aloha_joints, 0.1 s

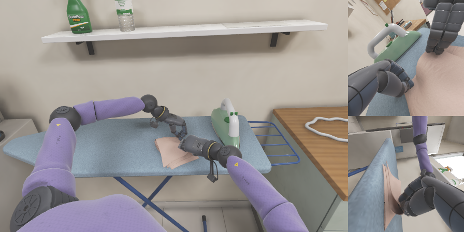R joints 98 -14 -87 51 -40 26 79, 580 281 918, 42 64 -64, -48 76 45, 0, tips 17 36 104, 26 44 106, 7 44 106. L joints -50 115 60 89 114 -44 -20, 630 375 897, 8 -5 -100, -82 57 -9, 0, tips 17 -43 103, 26 -42 106, 7 -42 106. Torso joints 184. Camera 143 -130 1420, 58 63 -51, 72 -70 -5
[-0.867, 2.015, 1.055, 1.547, 1.991, -0.764, -0.357, 0.00, 0.017, -0.043, 0.103, 0.026, -0.042, 0.106, 0.007, -0.042, 0.106, 1.719, -0.237, -1.513, 0.887, -0.697, 0.461, 1.383, 0.00, 0.017, 0.036, 0.104, 0.026, 0.044, 0.106, 0.007, 0.044, 0.106, 0.184]

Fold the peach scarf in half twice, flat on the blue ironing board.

[-0.869, 2.015, 1.054, 1.547, 1.991, -0.763, -0.358, 0.00, 0.022, -0.070, 0.085, 0.026, -0.021, 0.090, 0.007, -0.029, 0.099, 1.687, -0.253, -1.479, 0.815, -0.692, 0.512, 1.318, 0.00, 0.017, 0.040, 0.103, 0.026, 0.039, 0.104, 0.007, 0.041, 0.105, 0.183]
